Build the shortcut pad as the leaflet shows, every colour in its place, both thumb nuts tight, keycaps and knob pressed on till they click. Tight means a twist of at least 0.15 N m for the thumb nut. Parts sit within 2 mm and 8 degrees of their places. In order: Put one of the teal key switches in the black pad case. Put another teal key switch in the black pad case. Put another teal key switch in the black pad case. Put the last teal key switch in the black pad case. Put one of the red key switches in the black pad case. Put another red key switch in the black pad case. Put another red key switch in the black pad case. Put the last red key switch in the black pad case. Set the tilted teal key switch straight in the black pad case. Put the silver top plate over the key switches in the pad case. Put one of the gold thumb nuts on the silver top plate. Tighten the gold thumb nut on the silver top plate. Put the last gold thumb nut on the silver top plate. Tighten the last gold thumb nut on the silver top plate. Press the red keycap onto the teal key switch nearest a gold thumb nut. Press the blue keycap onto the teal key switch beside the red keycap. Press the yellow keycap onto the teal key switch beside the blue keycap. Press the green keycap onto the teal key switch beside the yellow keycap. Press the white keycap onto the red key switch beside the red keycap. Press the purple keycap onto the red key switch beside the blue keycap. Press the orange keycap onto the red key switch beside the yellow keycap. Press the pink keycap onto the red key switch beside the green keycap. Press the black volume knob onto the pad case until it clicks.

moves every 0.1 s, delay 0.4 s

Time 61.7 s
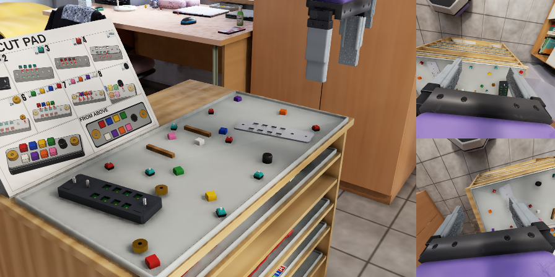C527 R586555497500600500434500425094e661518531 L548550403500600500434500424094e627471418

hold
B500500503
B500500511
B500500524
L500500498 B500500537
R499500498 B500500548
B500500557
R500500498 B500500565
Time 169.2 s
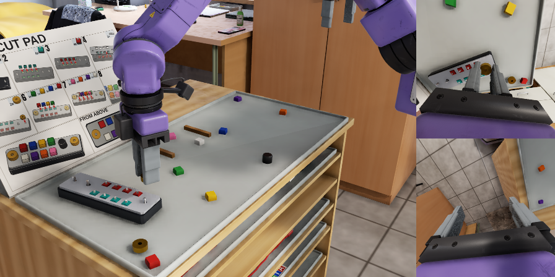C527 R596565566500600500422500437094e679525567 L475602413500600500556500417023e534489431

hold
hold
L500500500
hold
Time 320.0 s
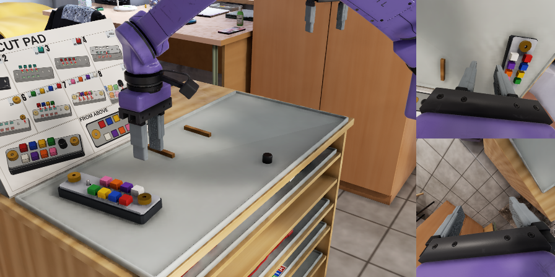C527 R589570571500600500405500468094e671530573 L476599435499600500446499416037e531502389

L571503528500506499500e515481514
L570506527500506499500e513482520
L569509527500506499500e511483527
L565515525500506499500e507487533
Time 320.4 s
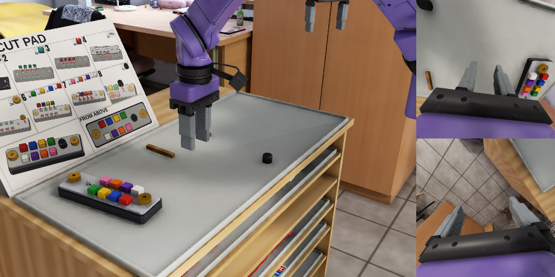C527 R589570571500600500405500468094e671530573 L498599444499600500441499419037e538493390

L558521522500505499500
L543525516501504499500
L527525510501503499500
L514519505
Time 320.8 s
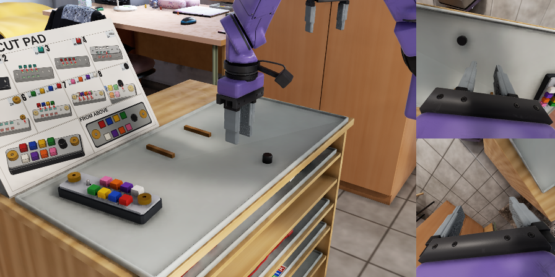C527 R589570571500600500405500468094e671530573 L520601452499600500436499423037e542487396

hold
hold
hold
hold
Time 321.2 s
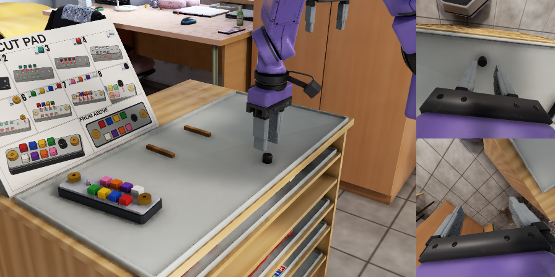C527 R589570571500600500405500468094e671530573 L534608457499600500433499426037e543484408

L499508503
L498515504
L498520504500501500500
L499520502
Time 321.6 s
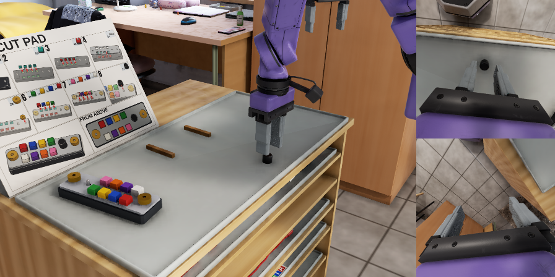C527 R589570571500600500405500468094e671530573 L535610457500600500432500426037e543485411

L500514501
hold
hold
hold
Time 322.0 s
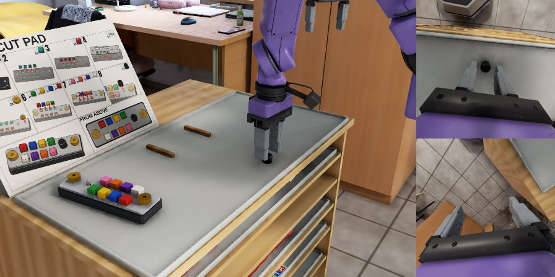C527 R589570571500600500405500468094e671530573 L534614458500600500432500427037e541487415

hold
L501500500500500500463
hold
hold
hold
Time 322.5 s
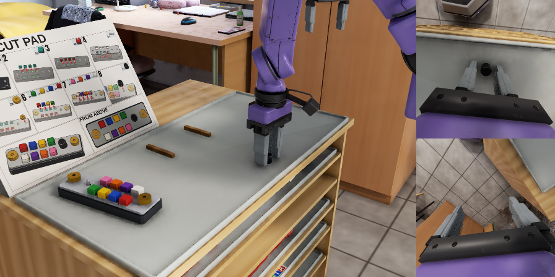C527 R589570571500600500405500468094e671530574 L534617458500600500432500427037e540488418

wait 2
L499491500e500497488
L498480499e503494478
L490468496500498500500e507491463
L480462492500497500500e508492455
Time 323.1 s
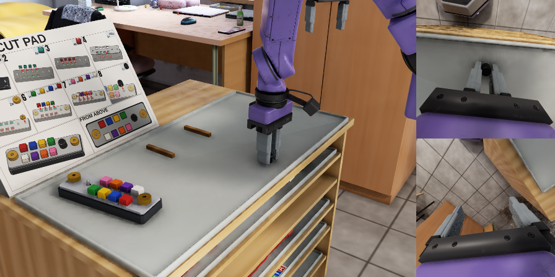C527 R589570571500600500405500468094e671530574 L534617458500600500432500427020e540488418

L465463486500496500500e505498452
L452469481499496500500e501504455
L442478478499495500500
L437485476499495500500
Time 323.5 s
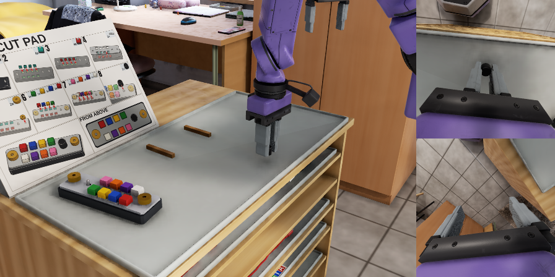C527 R589570571500600500405500468094e671530574 L533610458500600500432500426020e541487413

L435491475499495500500
L434494474500495500500e487519481
L434497473500495500500e485522485
L434499473500495500500e483523489
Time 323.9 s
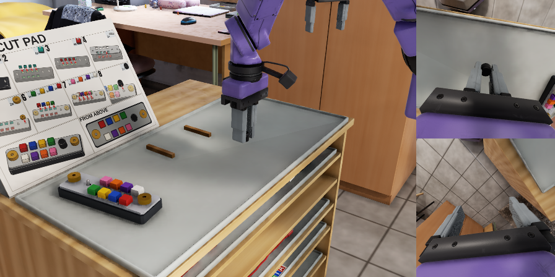C527 R589570571500600500405500468094e671530574 L518601452500600500436500423020e542487398

L434500473499494501500e482524494
L433501474499494501500
L433501474499495501500
L433501474500495501500
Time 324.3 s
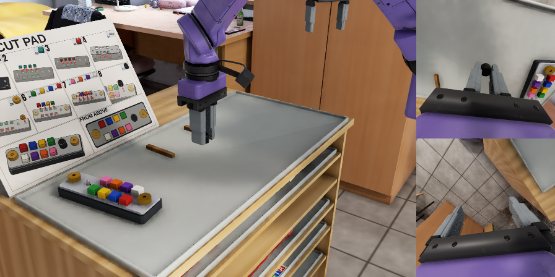C527 R589570571500600500405500468094e671530574 L497598445501600501440501420020e538493391

L433502474500495501500
L434503474500495501500
L438506476500495501500
L443508478500496501500
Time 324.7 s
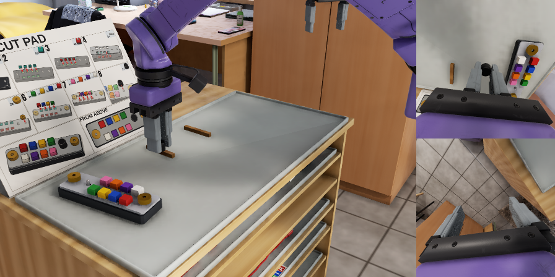C527 R589570571500600500405500468094e671530574 L476599437501600500445500417020e532501390

L456511484500496501500
L470512489
L485510495
L493505498
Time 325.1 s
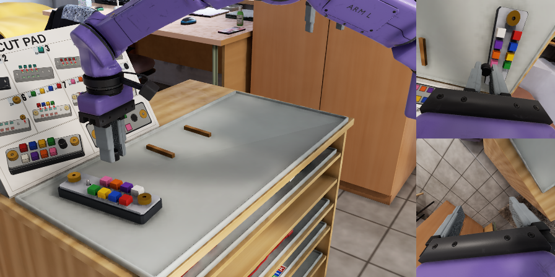C527 R589570571500600500405500468094e671530574 L455600429501600500450501414020e525510395

hold
L499500500500500501500
hold
hold
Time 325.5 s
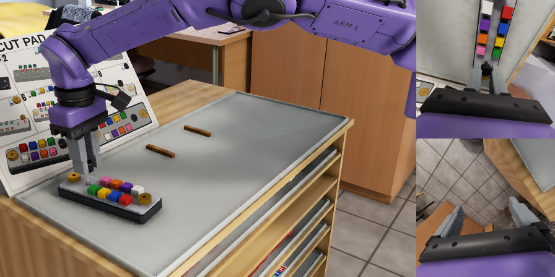C527 R589570571500600500405500468094e671530574 L445603425501600500452500412020e520520401

hold
L500506500
L500512500
L500516500
